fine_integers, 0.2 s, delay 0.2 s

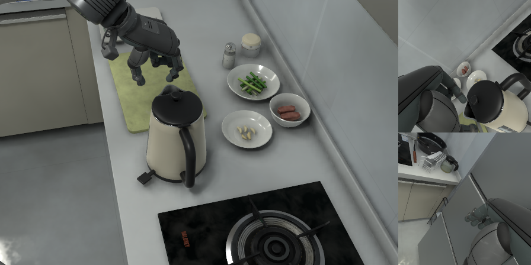R 687 -495 293, 0 0 -100, 100 0 0, 114, tips 18 -13 147, 25 124 148, 5 125 149, -15 125 145, -33 123 122. L 507 603 284, -13 8 -99, -71 -71 4, 27, tips 18 -25 148, 18 -88 149, 7 -52 82, -12 -50 71, -26 -47 65. Camera 929 4 943, -30 59 -75, 86 50 5
68710,-49464,29329,-22202,-22215,34,11420,1774,-1264,14699,2510,12407,14843,469,12464,14914,-1494,12507,14473,-3344,12294,12240,50723,60331,28407,-28707,11963,2424,2717,1808,-2518,14802,1781,-8804,14915,747,-5227,8163,-1171,-4963,7107,-2585,-4706,6483

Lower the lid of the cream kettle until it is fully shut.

68733,-49445,29303,-22197,-22221,21,11420,1774,-1264,14699,2510,12407,14843,469,12464,14914,-1494,12507,14473,-3344,12294,12240,47751,57565,33492,-28947,12972,3137,5212,1770,-560,14792,1766,-10404,14896,746,-5236,8736,-1163,-4892,7698,-2552,-4675,6962
